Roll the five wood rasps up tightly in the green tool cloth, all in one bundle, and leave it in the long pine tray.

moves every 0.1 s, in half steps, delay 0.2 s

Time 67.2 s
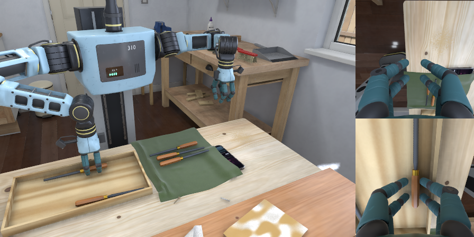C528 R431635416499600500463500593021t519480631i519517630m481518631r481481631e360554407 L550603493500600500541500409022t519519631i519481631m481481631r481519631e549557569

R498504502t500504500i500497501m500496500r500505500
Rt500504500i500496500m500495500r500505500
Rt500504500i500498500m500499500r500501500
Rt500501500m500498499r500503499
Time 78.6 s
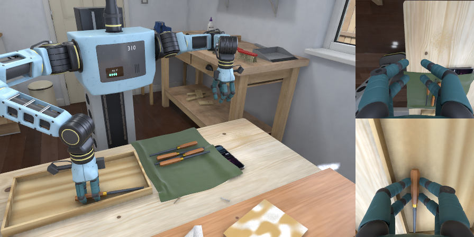C528 R439635384500600500472500596012t519487631i519515632m481514631r481486631e369554403 L550603493500600500541500409022t519519631i519481631m481481631r481519631e549557569

R570436562500494500500e551468486
R601464589500492500500e588476477
R621484604500492500500e618482476
R630492611502492500500
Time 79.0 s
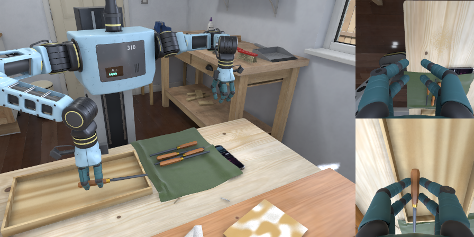C528 R443624388500600500471500596012t519487631i519515632m481514631r481486631e370550402 L550603493500600500541500409022t519519631i519481631m481481631r481519631e549557569

R631496615502490500500
R631498617502490498500
R631500617502490498500
R633500617502492498500
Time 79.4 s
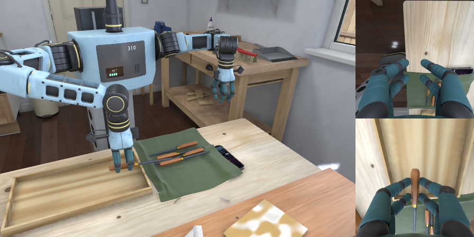C528 R463621404499600500466500594012t519487631i519515632m481514631r481486631e390547399 L550603493500600500541500409022t519519631i519481631m481481631r481519631e550557569

R633500617502492498500e652506540
R617516605500492498500
R588542582
R555560552500496496500
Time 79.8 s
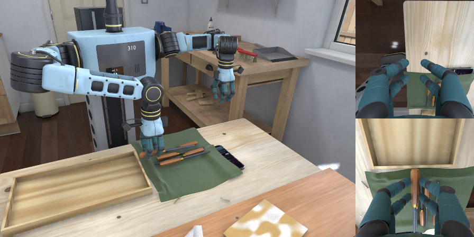C528 R484622422499600500462500592012t519487631i519515632m481514631r481486631e413548402 L550603493500600500541500409022t519519631i519481631m481481631r481519631e549557569

R525560525
R509544509
hold
hold
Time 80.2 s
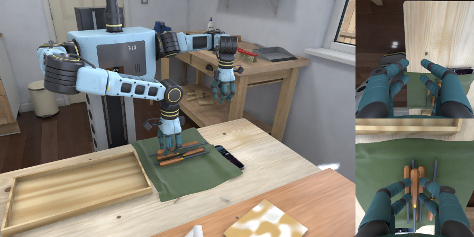C528 R496629433499600500459500591012t519487631i519515632m481514631r481486631e427552407 L551603493500600500541500409022t519519631i519481631m481481631r481519631e550557569

hold
hold
R498500500
hold
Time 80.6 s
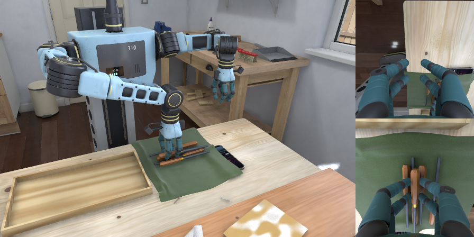C528 R496632433500600500459500591012t519487631i519515632m481514631r481486631e428553408 L550603493500600500541500409022t519519631i519481631m481481631r481519631e549557569

Rt500504499i500492498m500493498r500506498 L481506496
Rt500501500i500501500m500501500r500501500 L454518487
R498492500t500498500i500502500m500502500r500498500 L429528478
R496482500t500496500i500504500m500504500r500496500 L412534472
R493464505t500495500i500504500m500504500r500495500 L406536471
R486442516 L404538471
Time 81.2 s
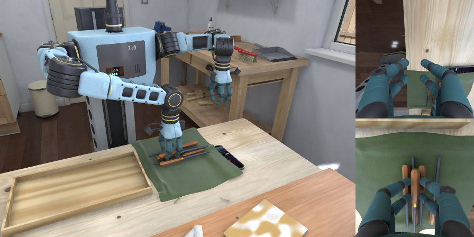C528 R496632433500600500459500591015t519486631i519517632m481516631r481485631e428553408 L546605492500600500541500409022t519519631i519481631m481481631r481519631e550556567

R472436540i500501500m500501500r500498500 L402540471e526470434
R454452570i500500499 L412536472e526466428
R448474575 L437524479
R460490555
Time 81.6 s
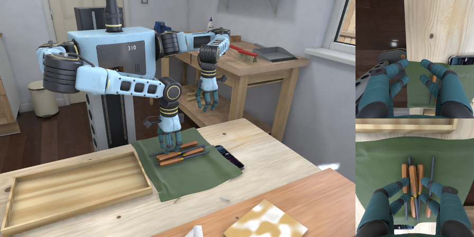C528 R495625435500600500459500591023t519481631i519520632m481519631r481481631e426550407 L531611487500600500541500409022t519519631i519481631m481481631r481519631e554553559

R477496529
hold
L498500500
hold
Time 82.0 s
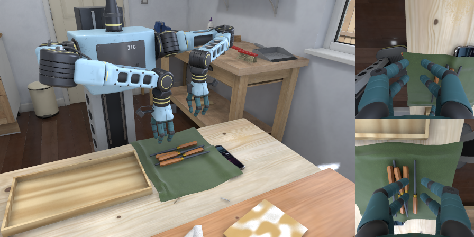C528 R489622444500600499459501591022t519481631i519520631m481519631r481481631e425546407 L524614484500600500541500409022t519519631i519481631m481481631r481519631e557550552

hold
hold
R481502528t500498500m500501500r500499500 L482524484t500501500i500499500m500499500r500501500
R462504555 L466546468
R447506577t500499500 L449560460
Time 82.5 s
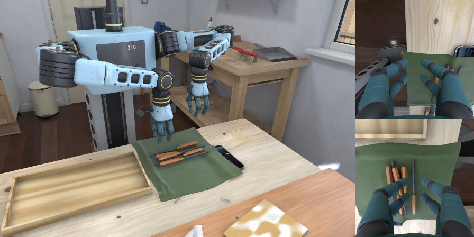C528 R488622445500600500459500591022t519481631i519520631m481519631r481481631e425547407 L524615484500600500541500409022t519519631i519481631m481481631r481519631e557550552

R441510580502500500500 L437558461
R446524571 L430548470
R457536558 L429540478e501496407
R470534538 L446526486
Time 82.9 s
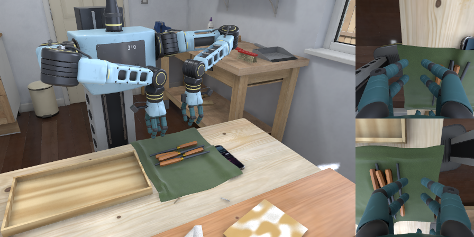C528 R481623456500600500459501591024t519480631i519520631m481520631r481480631e426546407 L516623478500600501541501409024t519520631i519480631m481480631r481520631e559548540

hold
hold
hold
hold
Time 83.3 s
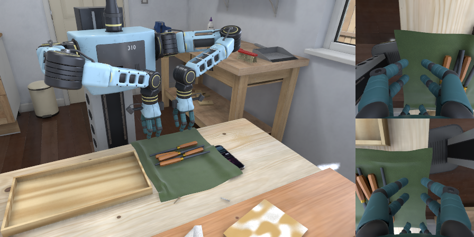C528 R477628462500600500459500591024t519480631i519520631m481520631r481480631e428548408 L509628476500600500541500409024t519520631i519480631m481480631r481520631e559548528

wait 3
L498500500
hold
hold
R498518502t500499500i500502500m500501500r500498500 L498516500t500501500i500499500m500498500r500502500
R496534502 L496534502
R497544504 L496544502
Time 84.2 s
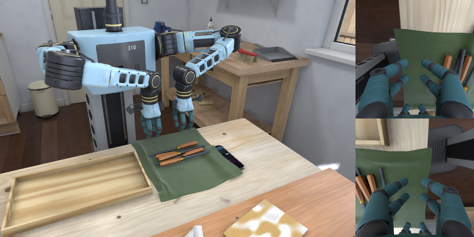C528 R477628462500600500459500591024t519480631i519520631m481520631r481480631e428548408 L508628476500600500541500409024t519520631i519480631m481480631r481520631e559548528

R497544504 L497544504t500501500i500499500
R496538502e511516507 L497536504
R496530502e506510503 L498528502
R498518502 L496518500
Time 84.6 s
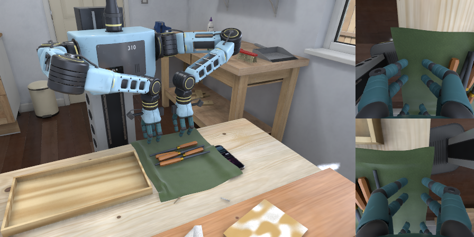C528 R477634462500600500459500591027t519479631i519522631m481521632r481478631e429551408 L508634476500600500541500409027t519521631i519479631m481478631r481522631e559551526

hold
R498504500m500501500
L498504502
Rt500499500
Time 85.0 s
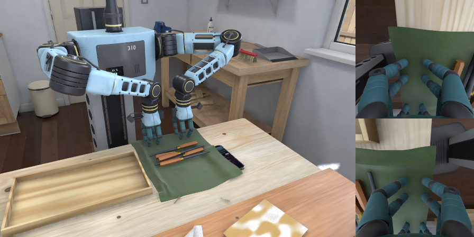C528 R476637462500600500459500591027t519479631i519521631m481521631r481478631e430552409 L508637476500600500541500409027t519522631i519479631m481478631r481522631e559552525

Rm500501500r500501500
Rt500505500i500495500m500495500r500506500 Lt500495500i500504500m500504500r500495500
hold
Rt500505500m500495500 L500504502
R500504502t500505500i500495500m500495500r500506500 Lt500495500i500504500m500504500r500495500
Rt500505500i500495500m500495500r500505500 Lm500504500r500496500
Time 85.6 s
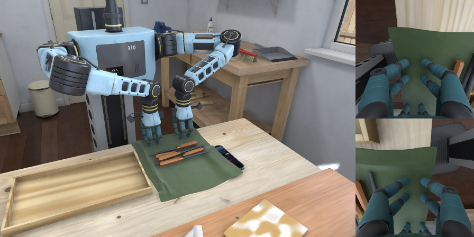C528 R476637462500600500459500591020t519482631i519518631m481518631r481482631e430552409 L508637476500600500541500409021t519518631i519481631m481481631r481519631e559552525

Rt500505500i500495500m500495500r500505500 Lt500496500i500504500r500496500
Rt500505500i500495500m500495500r500505500 Lt500496500m500504500r500496500
Rt500505500i500495500m500495500r500505500 Lt500496500i500503500r500496500
Rt500505500i500495500m500495500r500505500 Lt500496501i500503501m500504501r500496501
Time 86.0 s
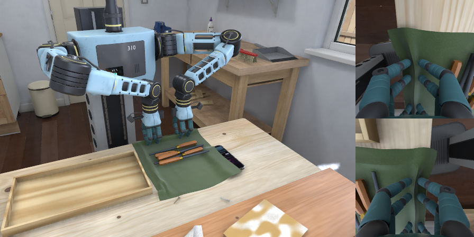C528 R477637462500600500459500591009t519488631i519513631m481513631r481487631e430553409 L508637476500600500541500409013t519514631i519485630m481485630r481515631e559552525

Rt500505500i500495500m500495500r500505500 Lt500496501i500498501r500496501
Rt500505500i500495500m500495500r500505500 Lt500496500m500504500r500496500
Rt500505500i500495500m500495500r500505500 Lt500494500m500505500r500495500
Rt500501500i500494500m500494500r500506500 Lt500494500m500505500r500495500
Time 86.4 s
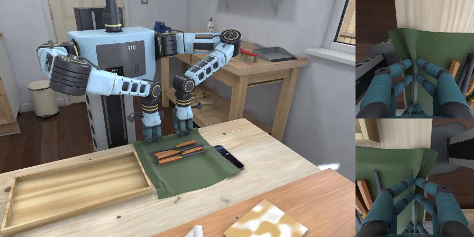C528 R477637462500600500459500591000t519493631i519509631m481508631r481491631e430553409 L508637476500600500541500409007t519509631i519487631m481489631r481510631e559552525

Rt500500499i500499499m500493499r500507499 Lt500495500m500504500r500495500
Rt500505498i500494498m500494498r500506498 Lt500495500m500505500r500495500
R498506500t500511495i500488494m500487493r500514493 L498506502502500500500m500506500r500499500
Rt500515493i500481490m500480489r500521489 Lt500499500i500502500m500503499r500497499
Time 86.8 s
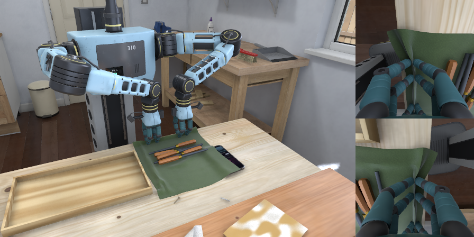C528 R477637462500600500459500591000t519492632i519508632m481507633r481492633e430552409 L508637476500600499541500409002t519503631i519485631m481491632r481507632e559552525

Rt500516492i500478488m500478487r500523487 Lt500494497i500511497m500511495r500488495
Lt500490494i500518493m500517491r500481491
Lt500487492i500521490m500522488r500477488
hold
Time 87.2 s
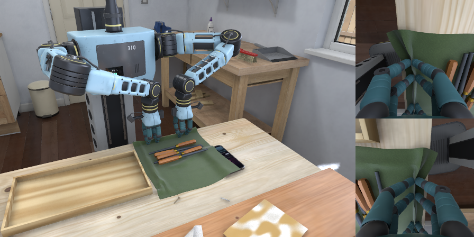C528 R477637462501600500459500591000t519493632i519508632m481507632r481492632e430552409 L508637476499600500541500409000t519501631i519486631m481492632r481508632e559552525

Lt500487493i500520491
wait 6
R498504500 L500504500
R498496498 L500496500
R500486496 L500486496
R499476494 L499476494
R499470494 L499470494e498480498
R498476496 L498476496
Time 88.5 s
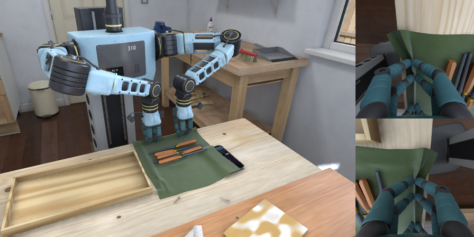C528 R477636462500600501459500591000t519493632i519508632m481507632r481492632e430552409 L509636476500600500541500409000t518501631i519487631m481492632r481507632e559552525

hold
hold
hold
R498500500
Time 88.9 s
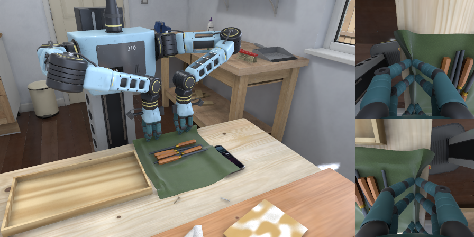C528 R477632461500600500459500591000t519493632i519508632m481507632r481492632e429550408 L509633475500600500541500409000t518501631i519487631m481492632r481507632e559550525

hold
R500496498 L500494498
R506472483 L506472485
R512444468 L514444468
R518426451 L521426453
R525422441 L523422441
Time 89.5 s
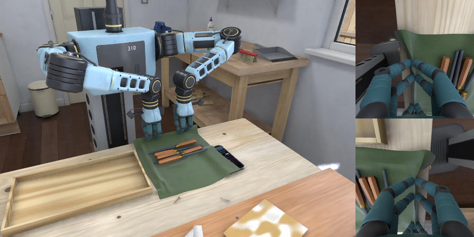C528 R477631461500600500459500591000t519493632i519508632m481507632r481492632e428550408 L509632475500600500541500409000t518501631i519487631m481492632r481507632e559549525

R530436428 L530434428
R536454417 L534452417
R539472409 L539470409
R541486404 L541486404e487488445
